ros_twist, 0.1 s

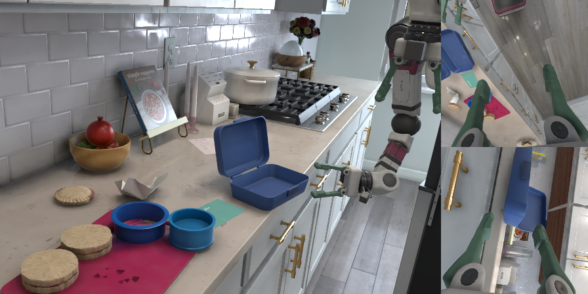R 333 -298 27, 70 -71 -1, -5 -6 100, 75. L 538 -41 348, 0 0 -100, 0 100 0, 100. Camera 1454 199 518, -75 -58 -33, -63 77 8

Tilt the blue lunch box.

right_twist: {linear: {x: 0.012, y: 0.009, z: 0.002}, angular: {x: -0.20, y: 0.07, z: -0.06}}
right_gripper: {position: 0.075}
left_twist: {linear: {x: 0.000, y: 0.000, z: 0.000}, angular: {x: 0.00, y: 0.00, z: 0.00}}
left_gripper: {position: 0.100}
